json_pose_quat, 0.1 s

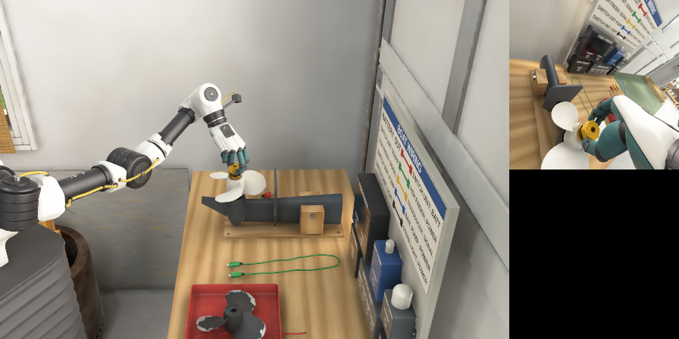R 618 -352 1051, 0 0 -100, -27 -96 0, 31, tips 17 24 124, 24 69 125, 6 69 125, -10 43 56, -22 42 51. Base. Camera -476 -1125 1872, 71 46 -53, 54 -84 -1
{"arm": {"position": [0.618, -0.352, 1.051], "rotation": [0.000, -0.991, 0.137, 0.001], "gripper": 0.031, "thumb": [0.017, 0.024, 0.124], "index": [0.024, 0.069, 0.125], "middle": [0.006, 0.069, 0.125], "ring": [-0.010, 0.043, 0.056], "little": [-0.022, 0.042, 0.051]}, "base": [0.000, 0.000, 0.000]}

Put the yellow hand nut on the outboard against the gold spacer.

{"arm": {"rotation": [0.001, -0.995, 0.104, 0.001], "gripper": 0.032, "thumb": [0.017, 0.022, 0.124], "index": [0.024, 0.071, 0.125], "middle": [0.006, 0.071, 0.125], "ring": [-0.011, 0.043, 0.055], "little": [-0.021, 0.041, 0.052]}}
